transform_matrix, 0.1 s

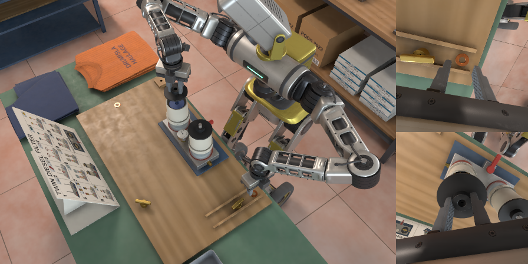R 337 -173 259, 0 0 -100, -53 85 0, 30. L 329 239 59, 0 0 -100, -99 15 0, 38. Base. Camera 849 550 1262, -37 -43 -82, -74 67 -2
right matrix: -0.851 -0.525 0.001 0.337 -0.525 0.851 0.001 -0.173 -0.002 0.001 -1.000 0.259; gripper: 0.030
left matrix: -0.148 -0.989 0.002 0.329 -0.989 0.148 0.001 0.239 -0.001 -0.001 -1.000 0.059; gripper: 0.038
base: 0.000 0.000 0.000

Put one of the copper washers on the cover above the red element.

right matrix: -0.851 -0.525 0.001 0.338 -0.525 0.851 0.001 -0.172 -0.002 0.001 -1.000 0.256; gripper: 0.022
left matrix: -0.149 -0.989 0.002 0.329 -0.989 0.149 0.001 0.239 -0.001 -0.001 -1.000 0.050
